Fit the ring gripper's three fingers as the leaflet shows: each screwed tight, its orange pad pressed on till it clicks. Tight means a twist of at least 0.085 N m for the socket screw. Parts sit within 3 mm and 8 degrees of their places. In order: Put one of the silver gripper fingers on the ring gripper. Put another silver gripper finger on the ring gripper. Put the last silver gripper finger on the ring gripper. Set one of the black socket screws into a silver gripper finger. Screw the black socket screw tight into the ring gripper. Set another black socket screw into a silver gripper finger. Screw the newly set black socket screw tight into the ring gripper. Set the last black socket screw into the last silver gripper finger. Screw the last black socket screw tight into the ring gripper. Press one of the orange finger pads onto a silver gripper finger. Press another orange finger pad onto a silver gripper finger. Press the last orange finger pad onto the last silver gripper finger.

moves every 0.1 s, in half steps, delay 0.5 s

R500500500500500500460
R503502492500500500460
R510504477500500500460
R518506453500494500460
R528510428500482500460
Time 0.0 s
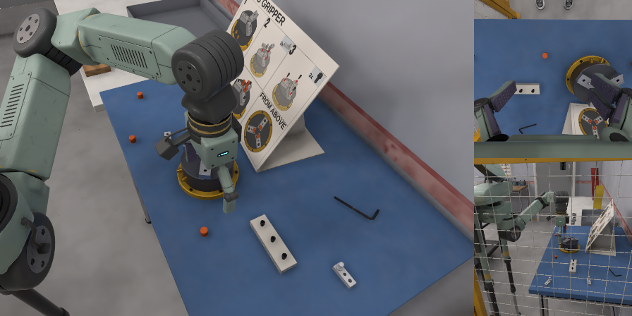C549 R493618336500600500453500588120e418579383

R535512408500466500460e586484483
R540514399500448500460e606500480
R543516394498436499463e612502473
R542514393498432499500e615508465
R542512393498432499500e620520459
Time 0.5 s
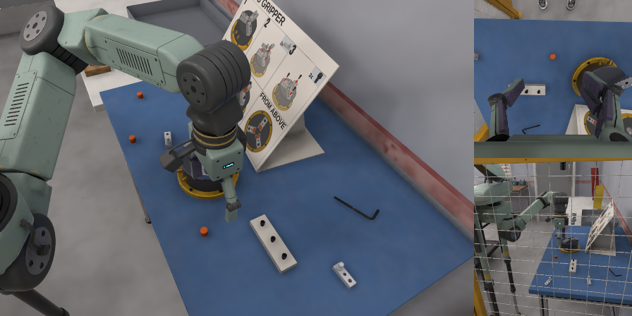C549 R495619329500600500450500586095e422577382

R540516395498432499500e611514447
R542520396498434499500e602510440
R541524398500434497500e598516434
R533532414498448499500e580524445
R522540441498468499500e552520462
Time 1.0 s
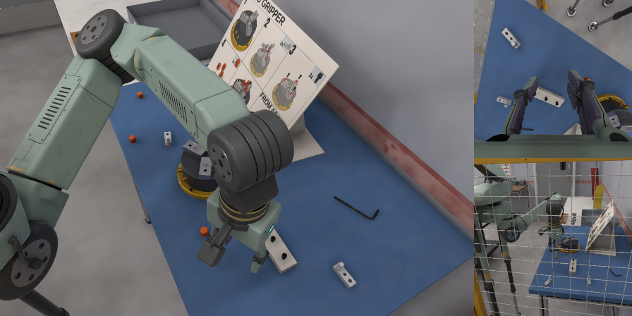C549 R507623299500600500411499545045e456576372

R513536470498484499500e526512479
R506524489
R501512498
hold
hold
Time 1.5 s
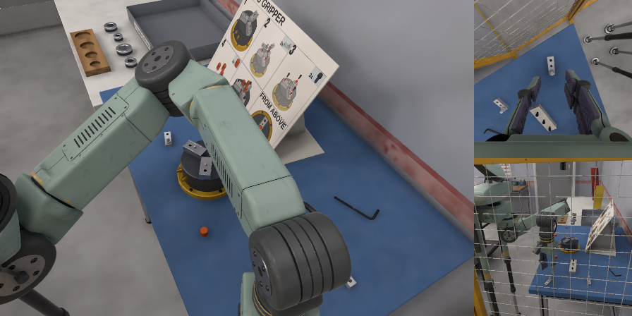C549 R515630277499600500400499498044e476579359

R500500500
hold
hold
R498518503
R495536506500498500500
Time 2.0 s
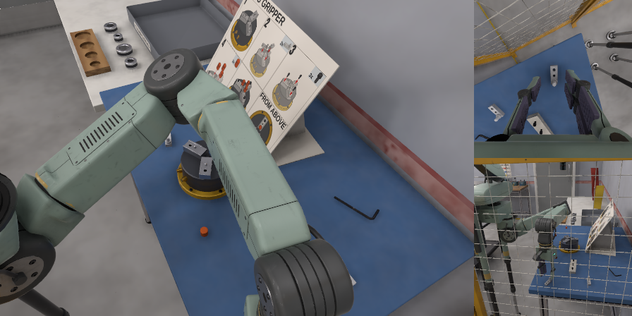C549 R516634274500600500400500494044e480581357

R497548508500496500500
R499546504500496500486
R499534502
R499518502
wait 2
R501500498500500500470
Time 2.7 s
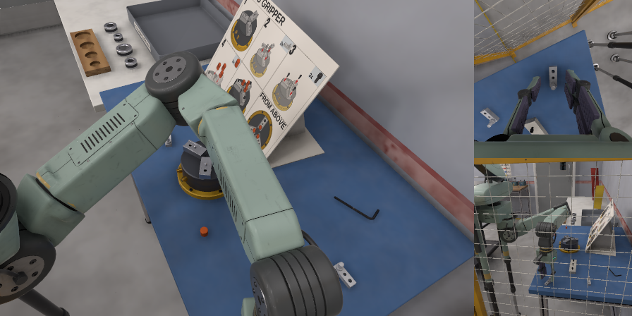C549 R516642275500600500400500493044e480585358

hold
R500500500
hold
hold
hold
